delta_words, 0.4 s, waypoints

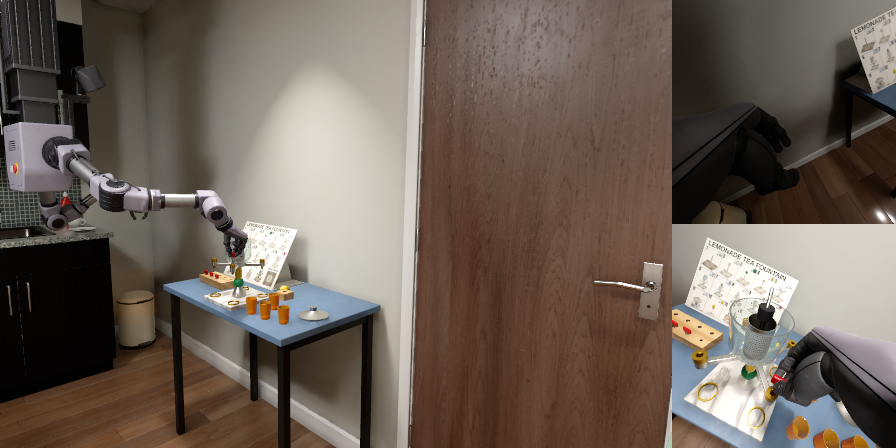R -400 335 1626, -17 97 20, 68 -4 73, 2, tips 15 39 124, 21 56 125, 5 55 125, -12 43 56, -28 40 50. L -1064 279 2290, 18 97 -15, -71 3 -70, 33, tips 15 -23 124, 23 -71 125, 5 -71 125, -11 -40 66, -27 -38 59. Base. Camera 557, 0 13 99, 100 -1 0

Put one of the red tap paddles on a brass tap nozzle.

R down 7 ccw 1 close 2t502517494i499490496m500491496r500500500l500500500 Lt500500500i500500500m500500500r500500500l500500500 B500500500
